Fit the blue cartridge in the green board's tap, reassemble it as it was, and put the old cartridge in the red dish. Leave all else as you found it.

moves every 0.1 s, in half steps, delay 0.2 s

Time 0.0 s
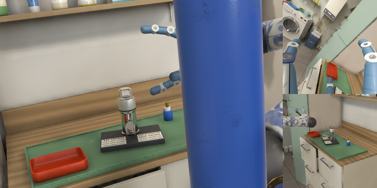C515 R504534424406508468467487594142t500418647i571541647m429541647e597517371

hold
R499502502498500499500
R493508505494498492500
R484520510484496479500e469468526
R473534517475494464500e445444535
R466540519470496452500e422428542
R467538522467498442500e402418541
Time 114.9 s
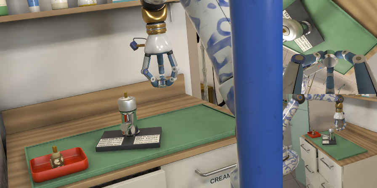C515 R506559504501600501591498542030t500477645i520512646m481512645e523490424

R409484459500506500500
R432502470500506500500
R458516481
R481516492
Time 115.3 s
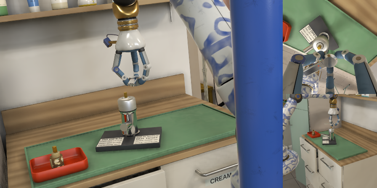C515 R486554495501600501593499537030t500477645i520512646m481512645e517489419

hold
hold
hold
hold
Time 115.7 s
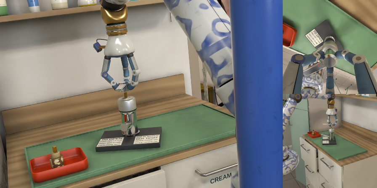C515 R480557493501600501593499536030t500477645i520512646m481512645e515490419

R501506498
R501514498500498500500
R500522500
R500526500m535476471
R500526500
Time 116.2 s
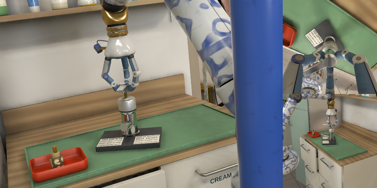C515 R480558493501600501593499536030t500477645i520512646m481512645e515490419

R500522500
R501524498
R500530500
R500532500m536479472
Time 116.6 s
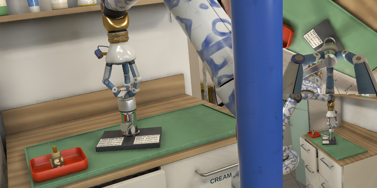C515 R480562493500600502593499537029t500477645i519512645m481511645e514490419

R500528500
R500520500
R500510500
R500500500
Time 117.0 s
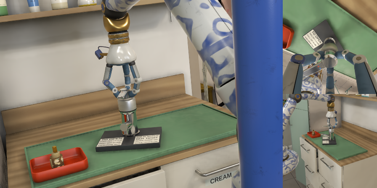C515 R480563493500600502593499536029t500477645i519512645m481512644e515490419

R500494500
R501492498
hold
hold
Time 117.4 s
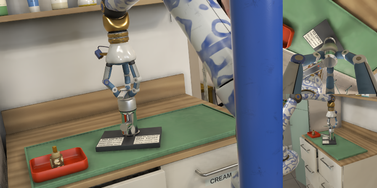C515 R480562493500600501593499536029t500477645i519512645m481512645e515490419

Rt500517492i479487488m521487488
Rt500500499i499500500m501500500
Rt500499500i501500500m499500500
Rt500499500i500501500m499501500
Rt500499499i500501499m499501499
Rt500499499i500501499m499501499
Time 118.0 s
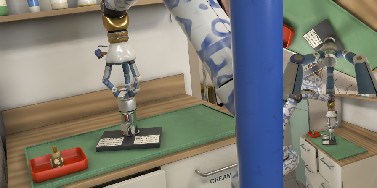C515 R480562493501600501593499536034t500474646i521513646m480513646e515490419

hold
R500500500
R500490500t500493500i506503500m494503500
R500470500t500486501i512506501m488506501
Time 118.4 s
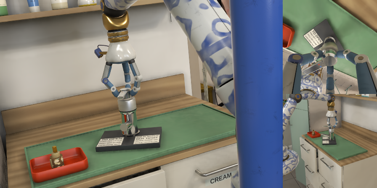C515 R480561493501600501593499537037t500473645i522514645m478514645e515490419

R504446495502500501500t500482501i516508501m484508501
R507426488505500504500t500483501i517509501m483509501
R518420468512500507500
R530428447521500512500
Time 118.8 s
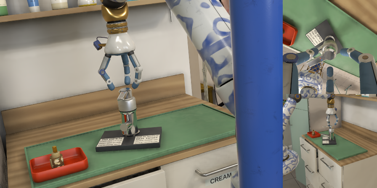C515 R481554492500600502593499537065t500458646i534520646m466520646e515489418

R538438431524500515500
R540444429524500515500
R534454440521500512500
R525466453517500511500
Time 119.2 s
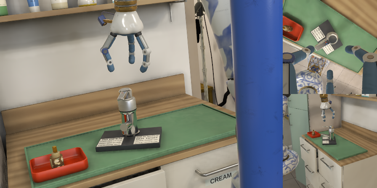C515 R487539481491598517593502537084t500450646i543525647m457525646e527478401

R514478473509500508500
R506490489503500503500
R501498498
hold
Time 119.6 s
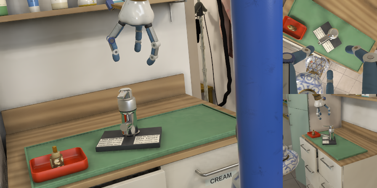C515 R491532473484595528593505537084t500450646i543525647m457525646e541474385

hold
hold
hold
hold
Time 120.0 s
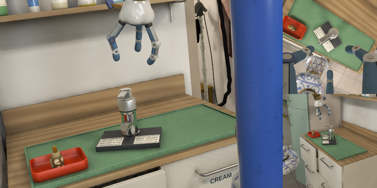C515 R491532473484595527593505537084t500450646i543525647m457525646e541474385

hold
hold
hold
hold
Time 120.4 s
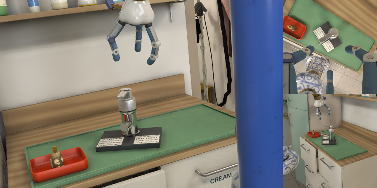C515 R491532473484595527593505537084t500450646i543525647m457525646e541474385

done
